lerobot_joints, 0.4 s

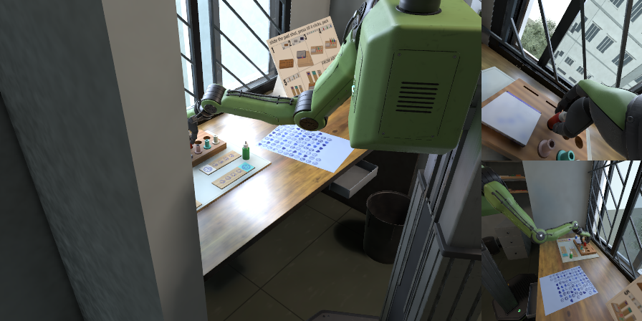R joints 19 26 74 -57 34, 589 -425 820, 9 -9 -99, 82 -56 13, 16, tips 15 28 125, 24 58 126, 7 59 125, -10 43 56. Torso joints 740. Base. Camera 214 738 1552, 14 -81 -57, -99 -16 -2
{"j1.pos": 18.9, "j2.pos": 25.6, "j3.pos": 74.3, "j4.pos": -56.6, "j5.pos": 33.9, "grip.pos": 16, "thumb_x.pos": 14.8, "thumb_y.pos": 27.7, "thumb_z.pos": 125.0, "index_x.pos": 23.8, "index_y.pos": 58.4, "index_z.pos": 125.7, "middle_x.pos": 6.5, "middle_y.pos": 58.6, "middle_z.pos": 124.6, "ring_x.pos": -10.0, "ring_y.pos": 42.9, "ring_z.pos": 55.9, "t1.pos": 739.8, "forward.pos": 0.0, "left.pos": 0.0, "turn_left.pos": 0.0}

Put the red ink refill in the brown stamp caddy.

{"j1.pos": 18.8, "j2.pos": 25.3, "j3.pos": 73.1, "j4.pos": -56.1, "j5.pos": 33.6, "grip.pos": 1, "thumb_x.pos": 18.1, "thumb_y.pos": 44.8, "thumb_z.pos": 120.6, "index_x.pos": 21.5, "index_y.pos": 46.7, "index_z.pos": 121.4, "middle_x.pos": 6.6, "middle_y.pos": 57.0, "middle_z.pos": 124.1, "ring_x.pos": -9.9, "ring_y.pos": 42.5, "ring_z.pos": 55.7, "t1.pos": 739.4, "forward.pos": 0.0, "left.pos": 0.0, "turn_left.pos": 0.0}
